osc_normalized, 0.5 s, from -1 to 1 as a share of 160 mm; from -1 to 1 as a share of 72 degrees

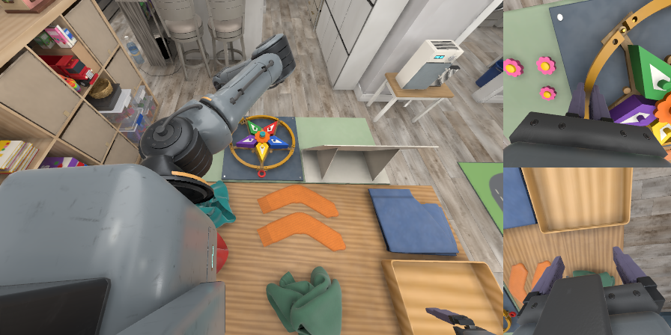R 628 -159 222, 14 2 -99, -2 -100 -2, 94. L 103 682 57, 0 0 -100, 91 -40 0, 14. Base. Head 86 63. Camera 165 63 780, 3 45 -89, 100 -7 0

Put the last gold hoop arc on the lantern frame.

[0.000, 0.000, 0.000, 0.000, 0.000, 0.000, -1.00, 0.005, 0.001, -0.055, 0.000, 0.000, 0.000, 1.00, 0.000, 0.000, 0.000, 0.000, 0.000]
